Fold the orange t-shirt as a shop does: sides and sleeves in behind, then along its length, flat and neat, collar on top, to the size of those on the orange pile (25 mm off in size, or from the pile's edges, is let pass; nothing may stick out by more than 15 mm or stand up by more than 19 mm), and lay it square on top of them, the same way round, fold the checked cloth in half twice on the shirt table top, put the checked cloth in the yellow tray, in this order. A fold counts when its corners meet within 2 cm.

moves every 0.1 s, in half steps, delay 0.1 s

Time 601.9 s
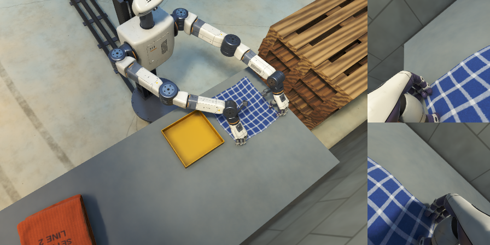C566 R584800359500600500563499422040t515519624i521575626m504575625r487575622l472577609e488749397 L644800400500600500438500578040t515480625i520426625m504426625r487425622l472423609e574750479

Li501501500m500499500
Ri499499500 L502514499
Rm501500501 Lt499500500
Rt500499501
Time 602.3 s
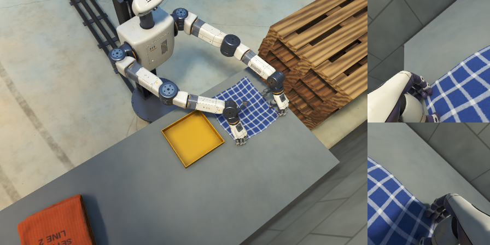C566 R584800359500600500563500422039t515520624i520574625m504575625r487575622l472577609e488749397 L644800400500600500437500578039t515481624i521426625m504426625r487425622l472423609e574750479

Lm500499501
hold
Ri501501500
Rt500504500i501495500m500495500r500495500l500494500 Lt500496501i500504501m500504501r500505500l500504500
Rt500505500 Lt500496500i500504500
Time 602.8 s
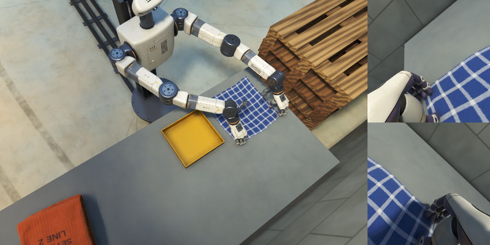C566 R584800359500600500562500422038t515520625i521574625m505574625r487575622l472577609e488749397 L644800400500600500437500578039t515481624i521426625m504426625r487425622l472423609e574750479

Rm499495500r500495500l500494500 Lt500495500i500505500m500505500r500505500l500505500
Rt500505500i500495500m499495500r500495500l500495500 Lt500494500i500507500m500506500r500505500l500505500
R502512496t500505500i500495500m500495500r500495500l500495500 Li500505500m500505500r500505500l500505500
R502514496501500502500t500505500i500495500m500495500r500495500l500495500 Lt500495500i500505500m500505500r500505500l500505500
